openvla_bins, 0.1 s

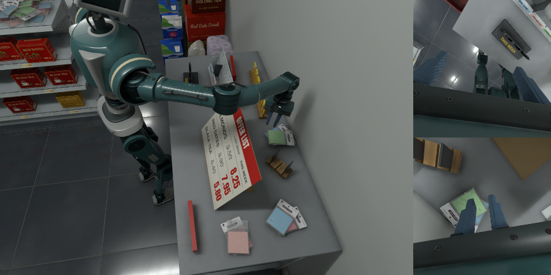R 285 -64 1055, -13 71 69, -93 -32 16, 22. L -161 -643 1187, 0 57 82, 54 69 -48, 110. Base. Camera 993, 0 -57 -82

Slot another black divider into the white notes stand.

132 143 121 126 139 144 51 128 128 128 128 128 128 255 128 128 128
